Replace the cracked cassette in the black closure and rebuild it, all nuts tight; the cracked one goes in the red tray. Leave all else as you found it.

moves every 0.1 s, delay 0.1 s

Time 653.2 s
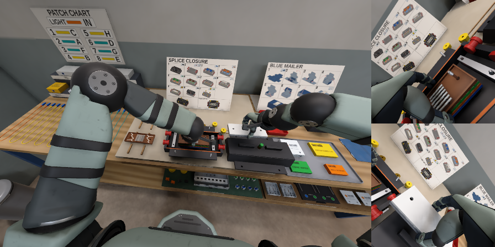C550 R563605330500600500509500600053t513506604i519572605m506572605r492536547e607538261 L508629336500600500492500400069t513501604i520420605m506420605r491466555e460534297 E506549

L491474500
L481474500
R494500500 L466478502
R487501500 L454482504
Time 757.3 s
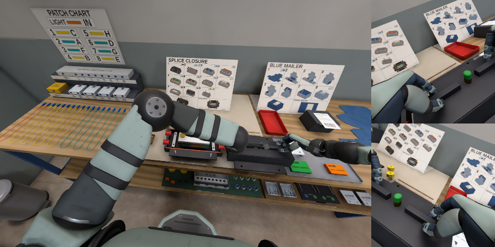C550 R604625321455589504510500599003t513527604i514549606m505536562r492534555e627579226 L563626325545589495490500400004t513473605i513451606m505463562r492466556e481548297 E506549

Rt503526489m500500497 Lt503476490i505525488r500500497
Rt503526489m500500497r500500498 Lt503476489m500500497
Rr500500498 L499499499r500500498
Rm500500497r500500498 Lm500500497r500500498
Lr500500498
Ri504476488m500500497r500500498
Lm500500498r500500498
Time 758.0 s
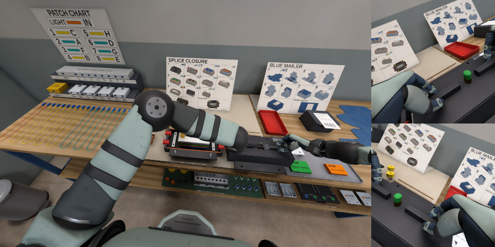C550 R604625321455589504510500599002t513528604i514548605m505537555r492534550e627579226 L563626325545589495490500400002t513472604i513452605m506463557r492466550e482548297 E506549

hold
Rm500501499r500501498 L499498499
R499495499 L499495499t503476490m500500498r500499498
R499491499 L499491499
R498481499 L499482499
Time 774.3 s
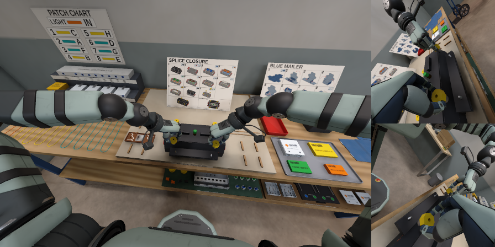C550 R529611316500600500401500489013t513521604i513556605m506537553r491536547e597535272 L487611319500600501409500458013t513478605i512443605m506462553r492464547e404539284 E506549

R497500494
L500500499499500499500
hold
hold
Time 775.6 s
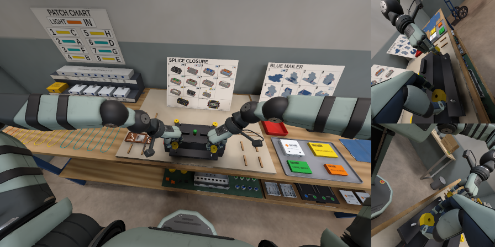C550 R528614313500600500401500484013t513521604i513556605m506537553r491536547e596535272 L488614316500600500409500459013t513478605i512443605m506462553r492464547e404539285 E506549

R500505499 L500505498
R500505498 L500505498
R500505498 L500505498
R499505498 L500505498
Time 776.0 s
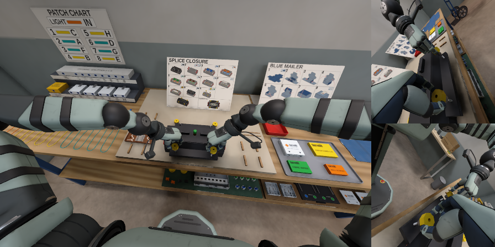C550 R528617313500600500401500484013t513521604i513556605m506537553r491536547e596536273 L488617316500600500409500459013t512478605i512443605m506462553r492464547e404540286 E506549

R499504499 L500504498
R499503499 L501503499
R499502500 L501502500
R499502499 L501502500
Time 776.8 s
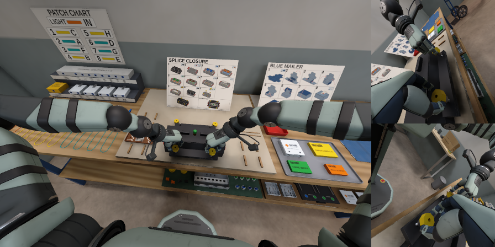C550 R527620313500600500401500484013t513521604i513556605m506537553r491536547e595538275 L488620316500600500409500459013t512478605i512443605m506462553r492464547e405542288 E506549

R500505499 L500504499
R500505499 L500505499
R500504499t502514496 L500505499
R500499499 L500498499
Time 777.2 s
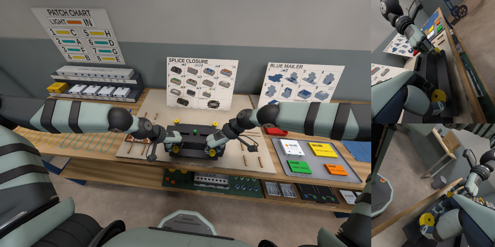C550 R527622313500600500401500484013t513521604i513556605m506537553r491536547e595538276 L488622316500600500409500459013t512478605i512443605m506462553r492464547e405543288 E506549

hold
hold
hold
hold
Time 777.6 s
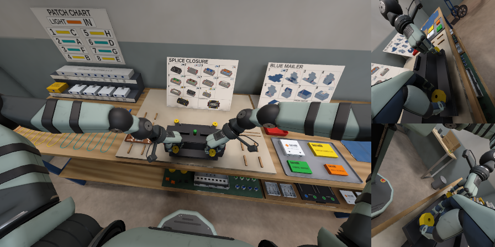C550 R527621313500600500401500484013t514521604i513556605m506537553r491536547e595538275 L488622315500600499409500459013t512478605i512443605m506462553r492464547e405542288 E506549

Lt503485496
hold
L499501499
L499503499
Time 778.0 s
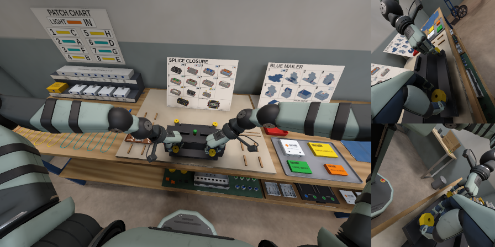C550 R527622313500600500401500484013t513521604i513556605m506537553r491536547e595538276 L488622316500600500409500459013t513478605i512443605m506462553r492464547e405542288 E506549

L500504499
L500504499
L500499499
hold
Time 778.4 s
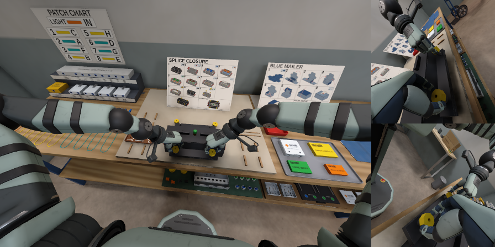C550 R527622313500600500401500484013t513521604i513556605m506537553r491536547e595538276 L488623316501600500409500459013t513478605i512443605m506462553r492464547e405543289 E506549

hold
hold
hold
hold
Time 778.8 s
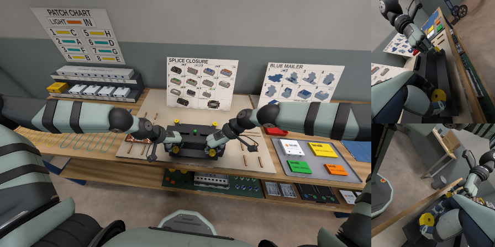C550 R527621313500600500401500484013t513521604i513556605m506537553r491536547e595538276 L488622316500600500409500459013t513478605i512443605m506462553r492464547e405543288 E506549

R501499499500502500500 L500500499500502500500
R502498499500506500500 L500500500501506500500
R502499499500519500500 L501500500501520501500
R501499499500533500500 L501500499500534501500
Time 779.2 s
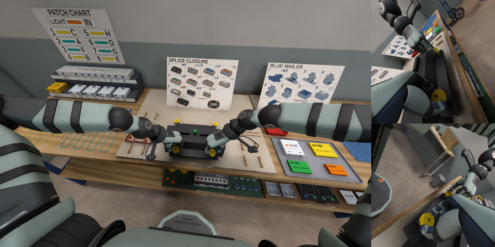C550 R528621313500600500400500491013t513522604i513557605m506537553r491536547e596538275 L488622316500600500406500465013t513478605i512443605m506462553r492464547e405543288 E506549

R501499499500542500500 L501500499500544501500
R501499499500546500500 L501501499500548500500
R501499499501547499500 L501501499500549500500t499485495
R501499499501547499500 L501501499500550500500
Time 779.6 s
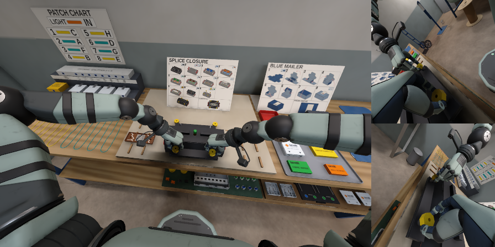C550 R528622313500600500413500549013t513522604i513557605m506537553r491536547e601538269 L488622316500600500404500527013t514478605i512443605m506462553r492464547e410543292 E506549

R501498499500546500500e471478507 L501501498500549500500
R501498498500546500500 L502501498500548500500
R500498498501545500500 L502501498500547501500
R500498498501544500500 L501501498501546501500
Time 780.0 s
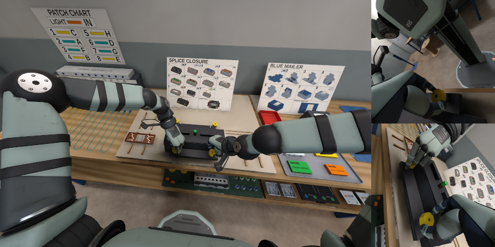C550 R528622312501600499462501592013t514522604i513557605m506537553r491536547e589528271 L488623316501600500444501583013t514478604i512443605m506462553r492464547e428538298 E506549

R500498499501540501500 L501501498501542501500
R500498499501535501500 L502501498500536500500
R500498499500523500500 L502501498500524500500
R500498499500511500500
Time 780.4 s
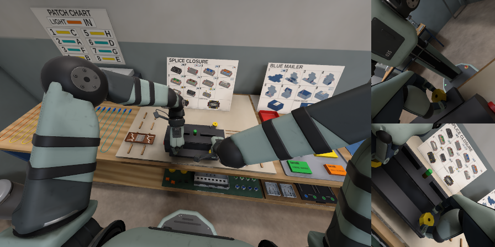C550 R528622312500600500514500599013t514522604i513557605m506537553r491536547e561518273 L488622316501600499497501600013t514478604i512443605m506462553r492464547e451532297 E506549

L501501498501503501500
hold
hold
R500499499
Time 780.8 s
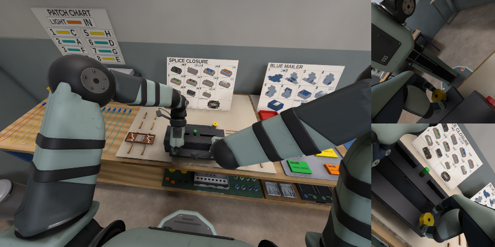C550 R528622312500600500519500598013t513522604i513557605m506537553r491536547e556518273 L488622316500600500502500600013t514478604i512443605m506462553r492464547e456532296 E506549

hold
hold
Lt498485496
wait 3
R500499499
hold
Rt501508498i500492498 L501501498500499500500t498491498i501508498
Rt500501500i500499500 L501500499t499498500i500501500
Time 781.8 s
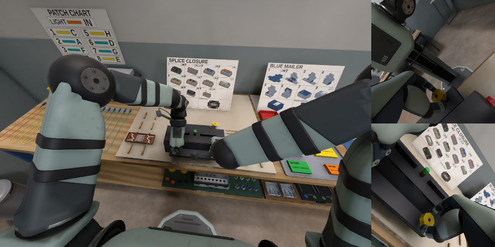C550 R528622313500600500519500598013t513522604i513557605m506537553r491536547e556518273 L488622316500600500502500600013t514479604i512443605m506462553r492464547e456532296 E506549

R500498498500499500500t500499500i500501500 L500500499t500501500i500499500
L500500499
Rt500499500i500501500 L500499499501499500500t500501500i500499500
Le502499499
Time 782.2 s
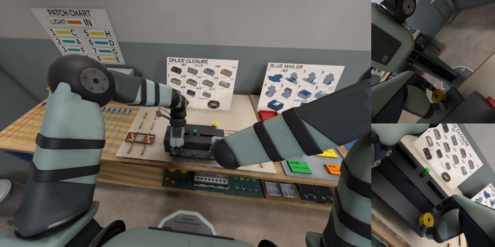C550 R528622312500600500518500598016t513520604i513559605m506537553r491536547e556518272 L488622316500600499501501600016t514480605i512442605m506462553r492464547e455532296 E506549

R500499498500499500500t500498500i500502500 L500499499500498500500t500503500i500496500
R500499498500497500500i501502500 L500500499500497500500
R500500499500490500500 L500500499500490500500i500498500m500501502r500501502
R500500500500475500500t500498500m500500501r500499501 L499499499500475500500t499501500m500501505r500501504e470505506
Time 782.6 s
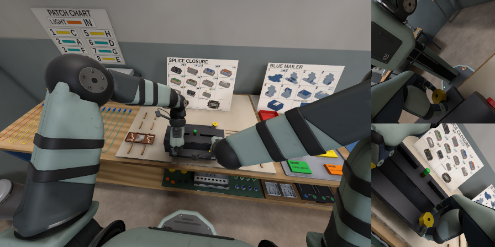C550 R528621312500600500512500599018t513518604i513561605m506537553r491536547e559518272 L488622316500600500494500600020t514483605i512438605m506462553r492464547e453532297 E506549

R500500499500463500500i499500500m500499505r500499504 L499499500500463500500t499501500r500502505
R501500499500458500500m500499506 L500499500500458500500m500500505r500501505
R501500499500457500500i499501500m500499506r501499505 L500499499500457500500m500500505r500501504
R500500499500455500500r501499504 L499499499500455500500r500500503
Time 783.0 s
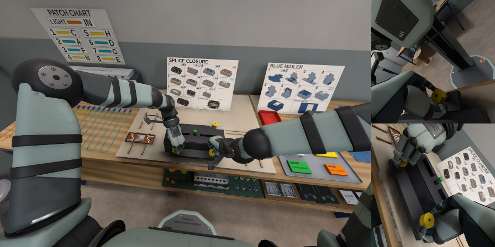C550 R528622312500600500464500593019t513517604i513562605m506536558r491535550e580523272 L488622316500600500448500586020t513484605i512438605m506463559r492466553e438534297 E506549

R500500499500453500500m500500503r500499504 L499499499500453499500
R500500500500451500500t500499500e530528497 L499499500500452499500e454511487
R499499500500449500500 L498499500500451499500
R499499500500449500500 L498499500500450500500
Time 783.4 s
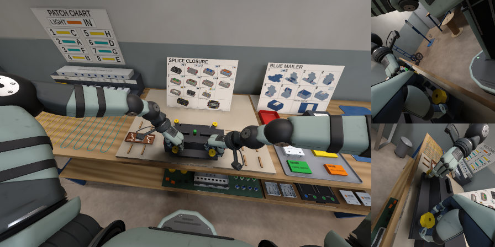C550 R528622313500600499413501550020t513517604i512562605m506536562r491533555e599536269 L488622316500600500406500534020t513484605i512438605m506463562r492466555e418537293 E506549

R500499500500449500500 L499498499500449500500
R500500499500449501500 L500499499500449500500
R500500499500449501500 L500499499501450499500
R500500499500451500500 L500499499501452499500e520482499
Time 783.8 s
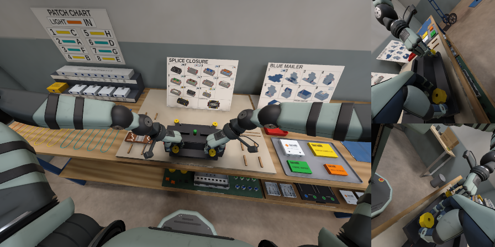C550 R528621313500600500402500479021t513516604i512562605m506536562r491533555e595538275 L487622316500600499407499462020t513484605i512438605m506463562r492466555e409537287 E506549

R500499498500454500500 L501499498500454499500
R499499498500456500500 L501499498500456500500
R500499498500457500500 L502499498500457500500
R501499499500459500500 L502499498500459499500e569478497
